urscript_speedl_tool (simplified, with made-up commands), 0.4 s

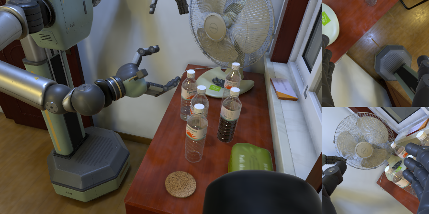R 8 300 617, 77 -7 63, 47 73 -49, 88, tips 0 -55 145, 23 51 147, 0 51 147, -23 51 147. L 33 241 1025, 5 94 -32, -90 -10 -43, 126, tips 0 76 145, 23 -74 147, 0 -74 147, -23 -74 147. Camera 1438, 0 58 81, 100 0 0

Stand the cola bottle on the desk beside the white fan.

right: speedl(in_tool([0.013, 0.136, 0.236, -0.32, -0.78, -0.55]), a=5)
right: rq_move(76)
right: set_thumb([0.000, 0.000, 0.000])
right: set_index([0.000, 0.000, 0.000])
right: set_middle([0.000, 0.000, 0.000])
right: set_ring([0.000, 0.000, 0.000])
left: speedl(in_tool([-0.001, 0.000, 0.000, 0.00, 0.00, 0.00]), a=5)
left: rq_move(0)
left: set_thumb([0.000, 0.000, 0.000])
left: set_index([0.000, 0.000, 0.000])
left: set_middle([0.000, 0.000, 0.000])
left: set_ring([0.000, 0.000, 0.000])
